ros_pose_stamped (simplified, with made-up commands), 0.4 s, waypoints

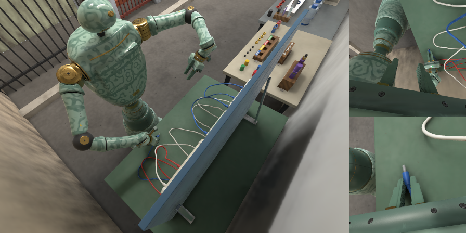R 389 -107 816, -7 50 -86, 99 13 0, 13. L 383 247 1121, -29 -47 -83, 84 -54 1, 40. Base. Camera 822 -335 1859, -36 36 -86, 77 64 -6
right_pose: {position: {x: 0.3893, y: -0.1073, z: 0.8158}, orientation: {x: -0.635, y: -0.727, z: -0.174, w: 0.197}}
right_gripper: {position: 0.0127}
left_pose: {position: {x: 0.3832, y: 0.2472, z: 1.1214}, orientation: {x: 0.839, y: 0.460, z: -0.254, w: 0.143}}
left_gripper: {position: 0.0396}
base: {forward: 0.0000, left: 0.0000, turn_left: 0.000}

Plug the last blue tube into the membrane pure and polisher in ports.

right_pose: {position: {x: 0.3906, y: -0.1061, z: 0.8176}, orientation: {x: -0.635, y: -0.727, z: -0.174, w: 0.196}}
right_gripper: {position: 0.0000}
left_pose: {position: {x: 0.3838, y: 0.2471, z: 1.1213}, orientation: {x: 0.839, y: 0.460, z: -0.254, w: 0.143}}
base: {forward: 0.0000, left: -0.0001, turn_left: 0.000}
